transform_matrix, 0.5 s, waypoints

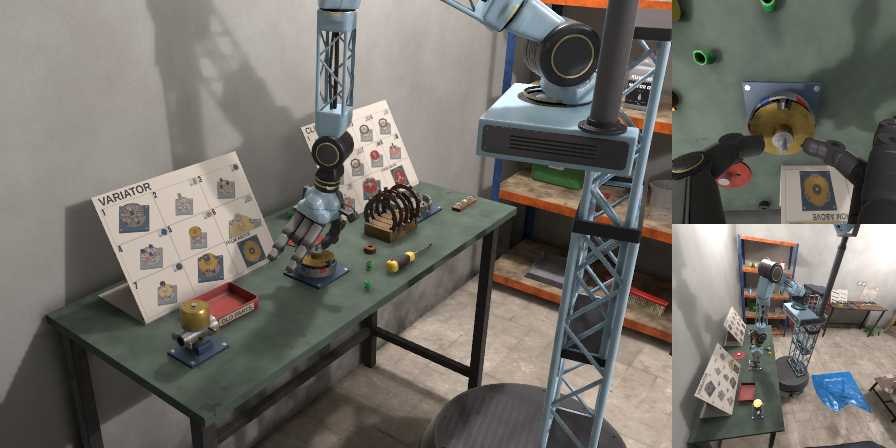R 554 220 67, 18 -1 -98, 27 96 4, 44, tips 0 -35 158, 30 121 160, 0 33 160, -30 123 158. Camera -128 1570 832, 38 -82 -42, -91 -42 0
matrix: -0.946 0.274 0.176 0.554 0.277 0.961 -0.005 0.220 -0.170 0.044 -0.984 0.067; gripper: 0.044; thumb: 0.000 -0.035 0.158; index: 0.030 0.121 0.160; middle: 0.000 0.033 0.160; ring: -0.030 0.123 0.158

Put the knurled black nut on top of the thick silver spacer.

matrix: -0.821 0.533 0.205 0.554 0.544 0.839 -0.002 0.209 -0.173 0.110 -0.979 0.130; gripper: 0.045; thumb: 0.000 -0.036 0.159; index: 0.030 0.125 0.157; ring: -0.030 0.125 0.157
